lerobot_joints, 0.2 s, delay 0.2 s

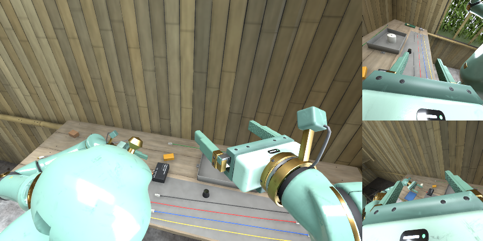R joints 101 40 -31 128 -109 77 17, 361 -45 569, 38 90 -20, 91 -40 -10, 110. L joints -38 54 39 124 -61 66 -92, 352 307 192, 44 -87 -21, -88 -47 7, 68. Torso joints 291. Camera 95 -186 823, 55 56 -62, 71 -71 -1
{"right_j1.pos": 101.3, "right_j2.pos": 39.9, "right_j3.pos": -31.4, "right_j4.pos": 128.0, "right_j5.pos": -108.7, "right_j6.pos": 76.8, "right_j7.pos": 16.8, "right_grip.pos": 100, "left_j1.pos": -37.6, "left_j2.pos": 54.1, "left_j3.pos": 38.8, "left_j4.pos": 124.0, "left_j5.pos": -61.5, "left_j6.pos": 65.7, "left_j7.pos": -92.4, "left_grip.pos": 62, "t1.pos": 290.7}

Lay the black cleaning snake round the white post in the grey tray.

{"right_j1.pos": 100.9, "right_j2.pos": 40.0, "right_j3.pos": -31.4, "right_j4.pos": 128.1, "right_j5.pos": -108.7, "right_j6.pos": 76.7, "right_j7.pos": 16.7, "right_grip.pos": 100, "left_j1.pos": -37.3, "left_j2.pos": 66.0, "left_j3.pos": 18.9, "left_j4.pos": 128.7, "left_j5.pos": -78.4, "left_j6.pos": 34.1, "left_j7.pos": -67.3, "left_grip.pos": 32, "t1.pos": 291.9}
